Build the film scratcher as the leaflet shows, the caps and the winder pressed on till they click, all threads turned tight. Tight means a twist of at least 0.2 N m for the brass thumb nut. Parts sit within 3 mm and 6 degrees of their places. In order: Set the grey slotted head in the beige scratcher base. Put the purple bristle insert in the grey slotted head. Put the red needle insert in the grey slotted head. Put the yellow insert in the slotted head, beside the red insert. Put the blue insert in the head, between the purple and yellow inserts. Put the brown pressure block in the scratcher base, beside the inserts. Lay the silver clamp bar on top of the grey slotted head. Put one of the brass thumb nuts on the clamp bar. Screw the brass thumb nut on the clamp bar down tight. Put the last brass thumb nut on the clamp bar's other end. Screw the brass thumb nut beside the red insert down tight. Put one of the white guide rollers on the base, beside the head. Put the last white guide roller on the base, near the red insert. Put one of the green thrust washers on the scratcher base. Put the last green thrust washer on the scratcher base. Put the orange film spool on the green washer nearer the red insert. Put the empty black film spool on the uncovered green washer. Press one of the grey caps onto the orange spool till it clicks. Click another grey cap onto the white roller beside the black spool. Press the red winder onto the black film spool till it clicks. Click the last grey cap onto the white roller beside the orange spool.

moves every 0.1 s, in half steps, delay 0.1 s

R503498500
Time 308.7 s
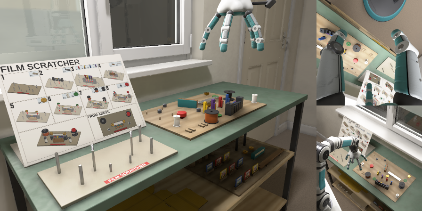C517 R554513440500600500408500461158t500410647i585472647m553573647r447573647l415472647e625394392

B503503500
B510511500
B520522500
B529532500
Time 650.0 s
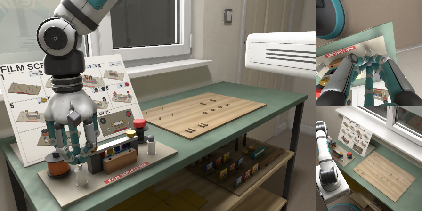C517 R451567370500600500414500551011t500484647i514495647m508510647r493510647l486496646e529438380

hold
hold
R501500501
R503504500
R503506500
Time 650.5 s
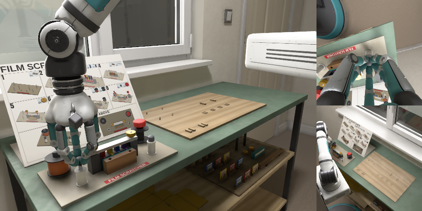C517 R451567370500600500414500551011t500484647i514495647m508510647r493510647l486496646e529438380

R501506499
R500506500
R503506500
hold
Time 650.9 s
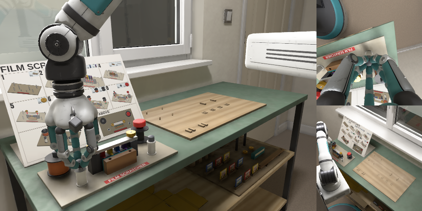C517 R451569370500600500414500551011t500484647i514495647m508510647r493510647l486496646e528440380

R503500500
hold
hold
R503502500
R503506500
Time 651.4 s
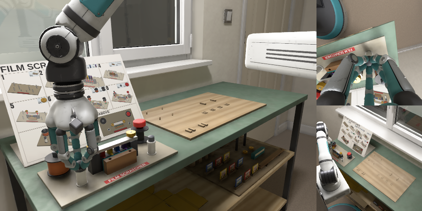C517 R451570370500600500414500551011t500484647i514495647m508510647r493510647l486496646e528440380

R503508500
R503506500
R503510500
R503512500
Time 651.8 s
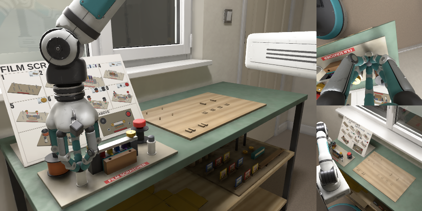C517 R451571370500600500414500551011t500484647i514496646m508510647r493510647l486496646e528441380

R503512500
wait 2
R503506500
R503500500
R503496500t501515492i481503489m489484488r510484489
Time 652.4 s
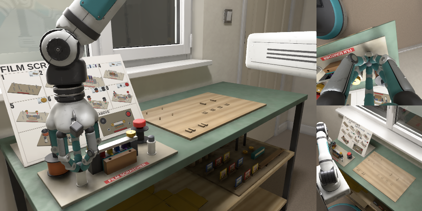C517 R451571370500600500414500551011t500484647i514496646m507510647r493510647l486496646e528441380

R503492500
R503492500
R503492500
hold
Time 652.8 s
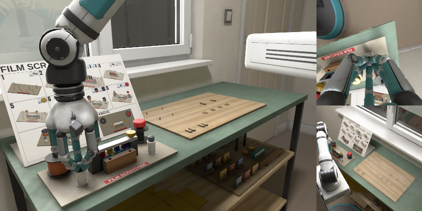C517 R451571370500600500414500551011t500484647i514495647m507510647r493510647l486496646e528441380

hold
R503496500t500508496i490502495m495491495r505492495l508502496
R503498500t500501500i499500500m500499500r500499500l501500500
Rt500499500i501500500m500501500r500501500l499500500
Rm500501499
Rt500499499i500500499m500500499r500500499l500500499
Ri501499499m500500499r499500499l499500499
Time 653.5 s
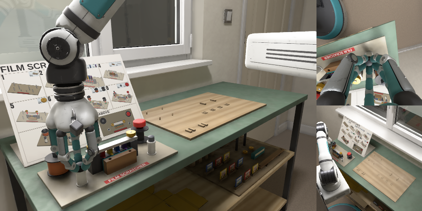C517 R451571370500600500414500551015t500482648i516495647m508512648r492512648l484495647e528440380

Rt500495499i504498499m503504499r497504499l495498499
Rt500495500i506497500m506508499r494508499l494498500
Rt500497500i504499500m505506499r495507499
Rm503503500r497504500l498499501
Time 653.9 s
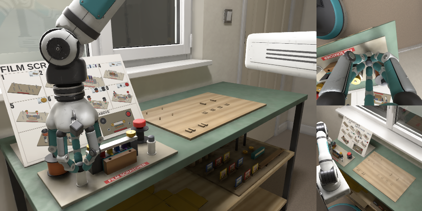C517 R451571370500600500414500551026t500477647i520493646m512516646r488516646l480494646e528441380

hold
hold
Rt500501500r501499500
Rm499500500
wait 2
R503484500t500496500i503499500m502503500r498503500l497499500
R503466500t500493500i507498500m504505500r496506500l494498500
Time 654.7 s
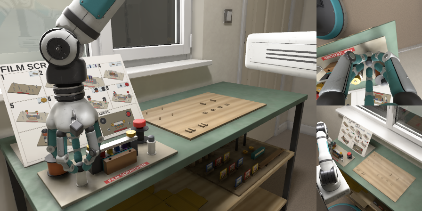C517 R451571370500600500414500551028t500478647i521493646m513518646r487518646l479493647e528441380

R501438499500502500500t500490500i510497500m506508500r494508500l491497500
R501414499500506500500t500489500i511496501m507509501r493509501l489496500
R503398497500520500500t500489500i511496501m507510501r493510501l489496500
R507396495500538500500t500489500i511496500m507510500r493510500l488496500
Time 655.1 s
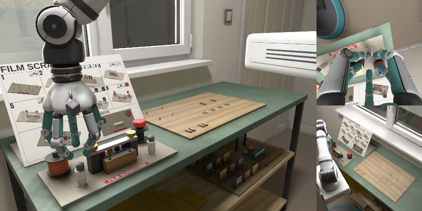C517 R451558370500600500415500553046t500468647i530490646m518525646r482525646l471490647e532433380

R507410493500556500500t500489500i511497500m507510500r493510500l488496500
R508432491499570499500t500489500i512497500m507510500r493510500l488496500
R508462491499572499500t500489500i512496500m507510500r493510500l489497500
R507484493501562499500t500489500i512496500m507509500r493510500l489497500
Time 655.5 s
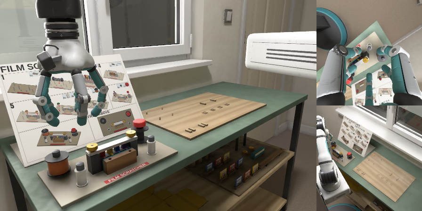C517 R452539368499600500442500582075t500454647i543486647m526537647r474536647l457486647e539423381

R505496494501544499500t500489500i511496500m507509500r493510500l489497500
R503498497500528500500t500489500i511496500m507510500r493510500l489496500
R503498500t500489500i511496500m507510500r493509500l489496500
R503498500500504500500t500489500i511496500m507510500r493509500l489496500
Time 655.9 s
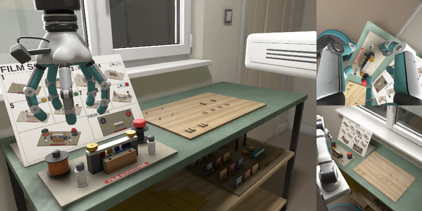C517 R453538367500600500474500597103t500440647i556482647m534548647r465548647l444482647e539422380

R503498500t500489500i511496500m507509500r493509500l488496500
Rt500488499i511497499m507509499r493510499l488496499
Rt500488499i511497499m507509499r493510499l489496499
Rt500489500i512497500m507510500r493510500l489497500
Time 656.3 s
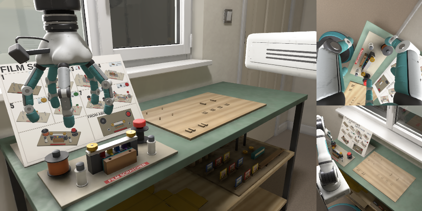C517 R453538367500600500476500597131t500426647i569477647m543559647r457559647l430477647e539422380

Rt500489500i512496500m507510500r493509500l489497500
Ri509497500m505507500r495507500l491497500
Rt500495500m503504500
hold
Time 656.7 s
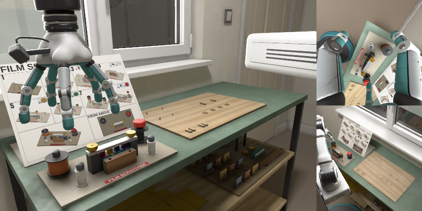C517 R453538367500600500476500597158t500412647i584473647m552571647r448571647l416473646e539422380

hold
hold
hold
hold
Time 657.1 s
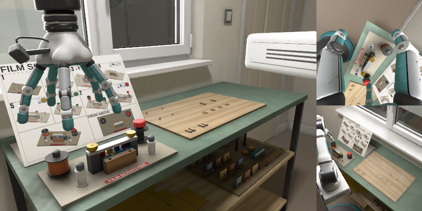C517 R453538367500600500476500597158t500410647i586472647m553573647r447573647l414472646e539422380

hold
hold
hold
hold
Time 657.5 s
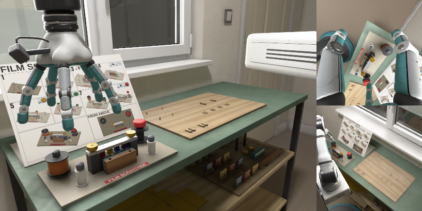C517 R453538367500600500476500597158t500410647i586472647m553573647r447573647l414472646e539422380

done
